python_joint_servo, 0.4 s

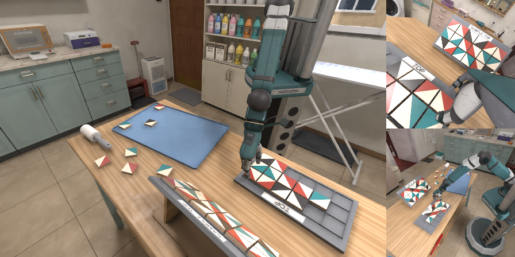R joints -61 47 92 10 25, 342 565 58, -26 7 -96, 75 65 -15, 39, tips 15 10 124, 15 84 126, 6 44 74. Torso joints 630. Base. Camera 615 986 554, -12 -81 -58, -99 15 -1
arm.servo_j([-1.063, 0.819, 1.613, 0.178, 0.439])
arm.gripper.move(0.039)
arm.move_thumb(0.015, 0.010, 0.124)
arm.move_index(0.015, 0.084, 0.126)
arm.move_middle(0.006, 0.044, 0.074)
torso.move(0.630)
base.move(0.000, 0.000, 0.000)

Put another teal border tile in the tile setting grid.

arm.servo_j([-0.968, 0.677, 1.738, 0.187, 0.224])
arm.move_middle(0.006, 0.044, 0.073)
